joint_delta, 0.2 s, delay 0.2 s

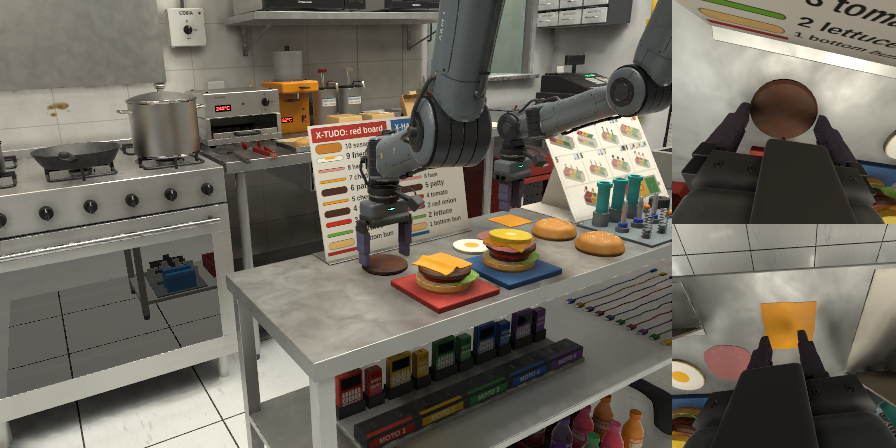R joints 18 7 8 59 -18 -77 1, 513 -337 849, 0 -1 -100, 12 -99 1, 38. L joints 7 0 -18 72 -12 -79 29, 438 119 831, 0 0 -100, 0 -100 0, 94. Torso joints 630. Base. Camera -453 735 1246, 83 -46 -30, -50 -87 -3

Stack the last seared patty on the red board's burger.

R499500501502500499500500 L510501491456508537499501 B500500500
